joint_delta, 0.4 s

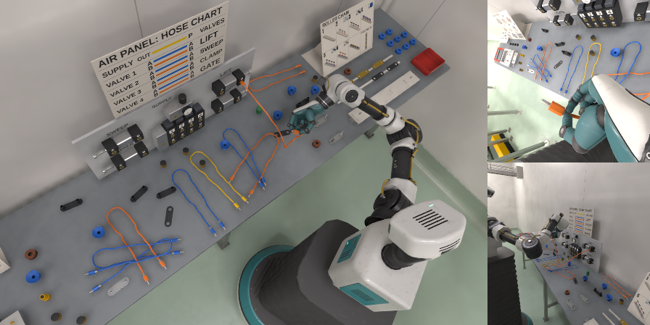R joints 24 78 112 125 -78 65, 394 -275 1289, -31 89 -33, 83 8 -56, 0, tips 18 34 107, 19 51 108, 7 45 63, -10 43 56, -22 42 51. Torso joints 462. Base. Camera 332 395 2301, 14 -41 -90, -84 -53 11

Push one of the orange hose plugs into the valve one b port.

R501501516496526537500t501506497i502492495m500500500r500500500l500500500 B500500500
